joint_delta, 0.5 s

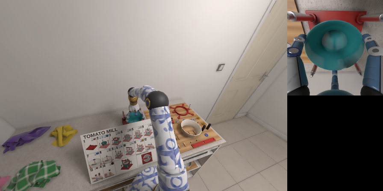R joints 7 41 16 79 -11 61 -49, 604 32 991, -1 2 -100, 51 86 1, 142, tips 0 -83 145, 70 39 146, -70 39 147. Torso joints 579. Base. Camera 25 125 1621, 78 -24 -57, -30 -96 0

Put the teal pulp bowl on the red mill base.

R497506500505499487504489t500515504i476487506m522489505 B500500500
